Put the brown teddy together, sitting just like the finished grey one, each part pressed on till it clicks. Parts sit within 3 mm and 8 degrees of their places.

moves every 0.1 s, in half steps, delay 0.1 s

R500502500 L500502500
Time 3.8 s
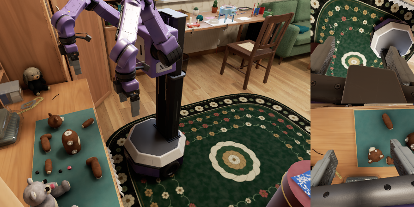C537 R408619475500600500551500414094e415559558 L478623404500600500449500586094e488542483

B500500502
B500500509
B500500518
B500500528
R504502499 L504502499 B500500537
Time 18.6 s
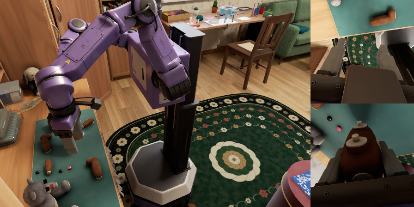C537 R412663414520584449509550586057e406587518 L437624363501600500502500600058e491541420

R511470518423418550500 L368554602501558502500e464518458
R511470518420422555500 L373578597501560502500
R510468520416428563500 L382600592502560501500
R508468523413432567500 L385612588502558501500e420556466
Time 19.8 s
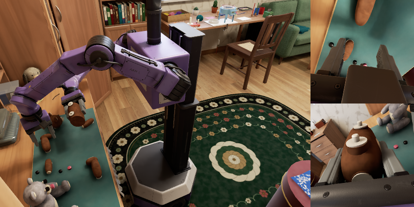C537 R417648423537512408409523466056e415638555 L385666403501600500580499560058e459570408

R503488510465496530500 L472536520
R504494505 L488520509501508502500
R502498501491500507500 L495510504
hold
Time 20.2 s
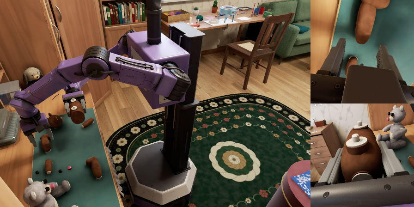C537 R417646425538501408408500462056e421647556 L380672407501600500585499553058e454579408

hold
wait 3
R502504499
L502504499
hold
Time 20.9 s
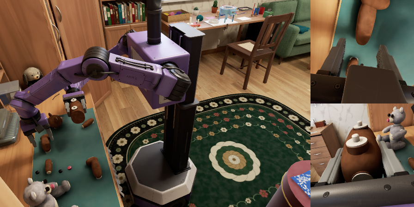C537 R418646425538500407407500462056e422647556 L380672407500600500585500552058e454580408

hold
hold
L500514500
L500530500
L500552500
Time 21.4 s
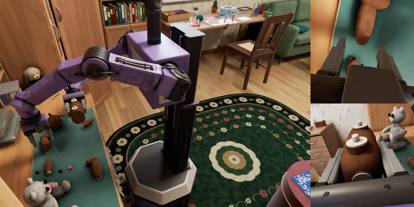C537 R418646425538500407407500462056e422647556 L380672407500600500585500552058e454580408

L500568500e488538485
L500568500
L500560500
L500542500
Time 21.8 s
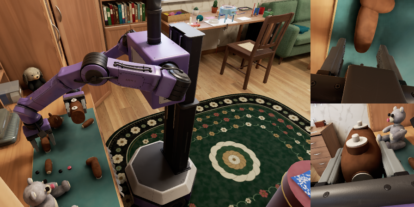C537 R418646425538500407407500462056e422647556 L380682407501600500585499552058e452587406

R500502500 L500528500500500500460
L499514498498500501460
L500508500500500500460
L500506500500500500490
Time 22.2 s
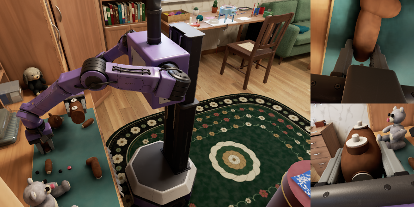C537 R418646425538500407407500462056e422647556 L380686407500600500585500552032e452589406

L500506500500500500490
L500500500500500500490
L502488499500498500490
L507462502500492500490
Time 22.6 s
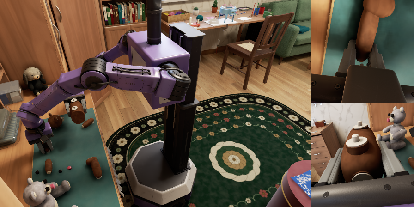C537 R418646425538500407407500462056e422647556 L380686407500600500585500552024e452589406

L514432505500482500490
L527402509500466500490
L542380516500446500500
L558360521500424500500e567368519
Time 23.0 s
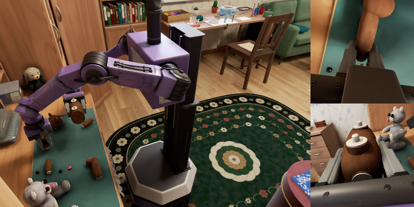C537 R418646425538500407407500462056e422648556 L381678407500600500581500559023e454581407

L572346528500406500500e585360529
L581340530499398498500e597366529
L585340531501394498500e604378530
L586348532501394498500e607394520
